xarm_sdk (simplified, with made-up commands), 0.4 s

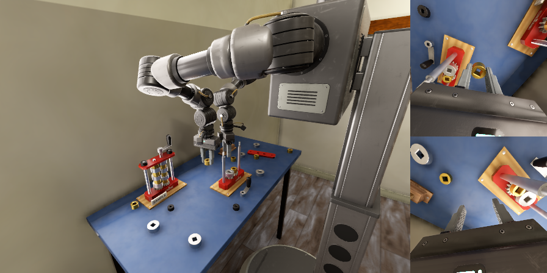R 424 -38 108, 0 0 -100, -79 62 0, 61. L 417 128 133, 0 0 -100, 99 15 0, 30. Base. Camera -82 706 553, 61 -70 -37, -76 -64 -5
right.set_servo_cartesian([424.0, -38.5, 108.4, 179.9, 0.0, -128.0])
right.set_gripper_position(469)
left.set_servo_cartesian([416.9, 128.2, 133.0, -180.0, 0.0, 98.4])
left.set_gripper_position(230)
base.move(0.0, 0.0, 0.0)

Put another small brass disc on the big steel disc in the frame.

right.set_servo_cartesian([436.7, -152.4, 80.8, 180.0, 0.0, -137.9])
left.set_servo_cartesian([358.5, 68.1, 134.6, -180.0, -0.1, 106.9])
left.set_gripper_position(151)
base.move(-0.1, 0.0, 0.0)
